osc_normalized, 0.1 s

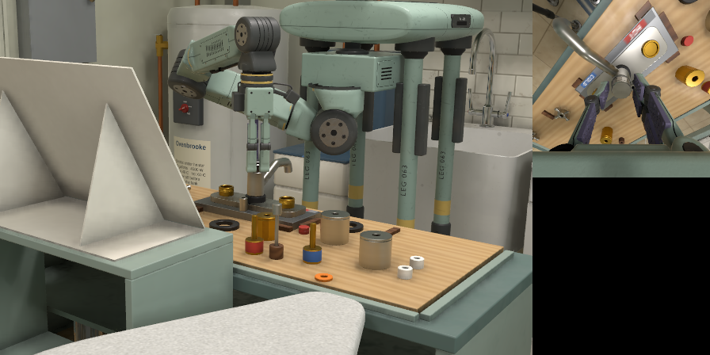R 577 29 123, 0 0 -100, 69 73 0, 39. Camera 1732 893 412, -79 -57 -22, -59 81 2

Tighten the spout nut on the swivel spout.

[0.000, 0.000, 0.000, 0.001, 0.000, 0.313, 0.35]
